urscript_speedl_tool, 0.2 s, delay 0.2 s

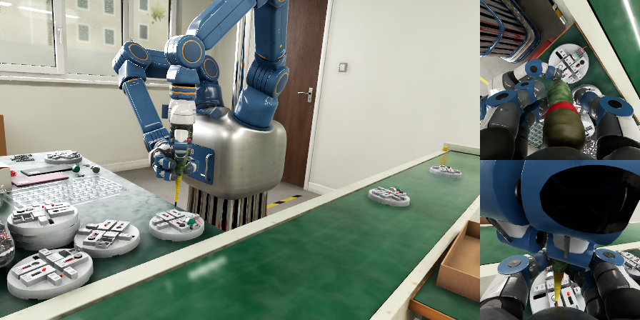R -131 221 768, 44 10 -89, -89 -5 -45, 14, tips 0 -19 115, 15 20 117, -15 14 117. L -126 170 760, 0 100 0, 16 0 -99, 36, tips 0 30 116, 15 -29 117, -15 -28 117. Camera 360, 2 24 97, 100 -8 0

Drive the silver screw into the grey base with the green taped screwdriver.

speedl(in_tool([0.000, 0.000, 0.000, 0.00, 0.00, 0.00]), a=5) # right
rq_move(255) # right
set_thumb([0.000, 0.000, 0.000]) # right
set_index([0.000, 0.000, 0.000]) # right
set_middle([0.005, -0.007, -0.004]) # right
speedl(in_tool([0.003, 0.004, -0.002, 0.19, -0.17, 0.00]), a=5) # left
rq_move(173) # left
set_thumb([0.000, 0.000, 0.000]) # left
set_index([0.000, 0.000, 0.000]) # left
set_middle([0.000, 0.000, 0.000]) # left
